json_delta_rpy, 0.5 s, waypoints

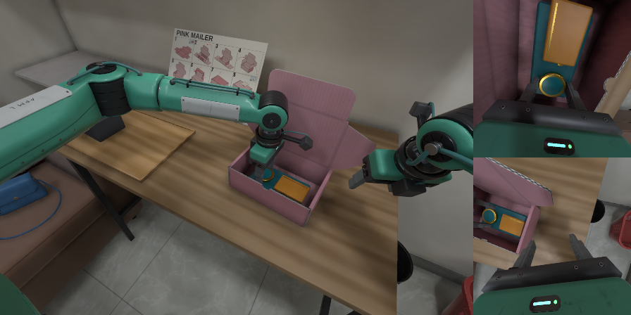R 628 -259 156, 33 18 -93, 45 -89 -1, 71. L 634 -12 43, 0 -1 -100, -100 4 0, 55. Base. Camera 228 -169 523, 61 38 -70, 53 -85 0

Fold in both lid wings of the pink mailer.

{"right": {"position": {"x": -0.1, "y": 0.0, "z": 0.1}}, "left": {"position": {"x": -1.7, "y": 0.3, "z": 31.8}, "rotation": {"roll": 0.1, "pitch": 0.1, "yaw": 0.0}, "grip": 0.60}, "base": {"forward": 0.1, "left": 0.1, "turn_left": 0.0}}
